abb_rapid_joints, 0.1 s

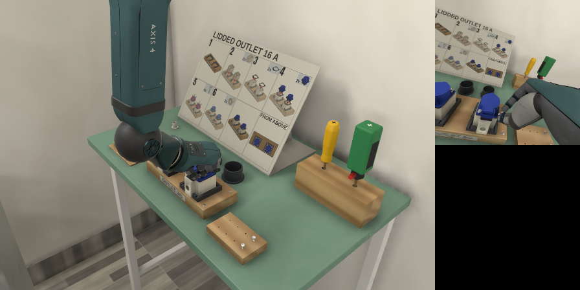R joints 71 64 123 -56 32, 244 -437 107, 39 -14 -91, -10 -99 11, 0, tips 15 36 125, 16 56 125, 6 44 72. Torso joints 838. Base. Camera -371 -174 608, 75 -38 -54, -44 -90 1
MoveAbsJ [70.9,64.2,123.3,-56.0,31.9], vmax, fine, tool0;
g_MoveTo 0.0;
Set_thumb [15.1,36.4,124.5];
Set_index [16.1,56.1,125.2];
Set_middle [6.1,43.9,72.5];
Set_torso [838.1];
Set_base [0.0,0.0,0.0];

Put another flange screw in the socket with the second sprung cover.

MoveAbsJ [70.5,66.2,123.2,-61.4,28.9], vmax, fine, tool0;
Set_thumb [15.2,37.8,123.5];
Set_index [15.9,54.7,124.8];
Set_middle [6.0,43.8,72.9];
